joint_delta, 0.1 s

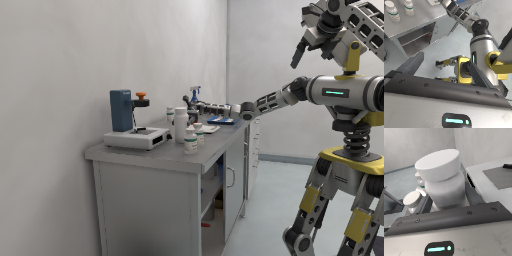R joints 41 52 -1 44 -68 81 -81, 562 -483 1005, 69 69 -24, 71 -71 0, 70. L joints 99 36 -47 99 -44 93 -6, 312 55 1287, -26 -70 -67, -96 13 24, 110. Torso joints 412. Camera 1023 721 1257, -39 -90 -21, -92 40 -2

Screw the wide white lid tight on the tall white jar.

R519520494533501504548487 L512502475515479490552500
